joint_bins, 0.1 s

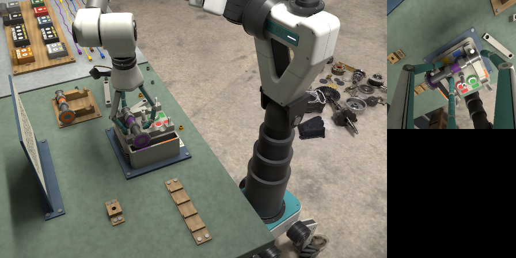R joints 110 47 -102 108 -79 86 40, 466 -141 101, 0 1 -100, -94 -34 0, 88, tips 0 -31 200, 78 45 199, -26 16 199. Torso joints 327. Camera 760 571 777, -42 -60 -68, -82 57 0

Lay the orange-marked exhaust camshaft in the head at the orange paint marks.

128 128 128 127 128 128 128 125 128 128 128 128 128 128 129 127 128 128
